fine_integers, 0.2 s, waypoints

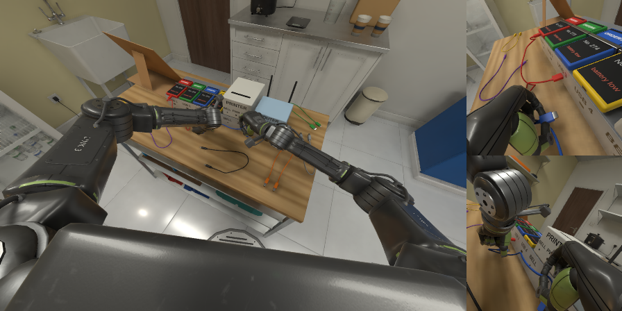R 564 30 105, 33 41 -85, 76 42 50, 0, tips 18 36 106, 20 49 107, 7 45 63, -10 43 56, -22 42 51. L 609 201 22, 33 -16 -93, -29 -96 6, 3, tips 17 -33 107, 18 -58 108, 7 -46 63, -11 -43 56, -22 -42 51. Base. Head 7 57. Camera 95 9 603, 54 7 -84, 12 -99 0
56383,3037,10454,14174,25657,8199,0,1815,3647,10593,1974,4857,10740,691,4537,6274,-989,4282,5605,-2190,4200,5103,60868,20149,2250,29519,-4172,5465,333,1727,-3324,10654,1831,-5760,10831,664,-4552,6254,-1053,-4307,5574,-2201,-4199,5100,0,0,0,1217,9914

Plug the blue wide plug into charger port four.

56386,3014,10470,14173,25653,8198,23,1902,4652,10086,2164,3858,10038,688,4496,6271,-997,4292,5574,-2132,4120,5165,60961,20113,2268,29513,-4182,5493,0,2077,-5529,9342,2312,-3687,9345,666,-4555,6246,-1076,-4341,5547,-2149,-4148,5162,-4,-6,-1,1217,9911
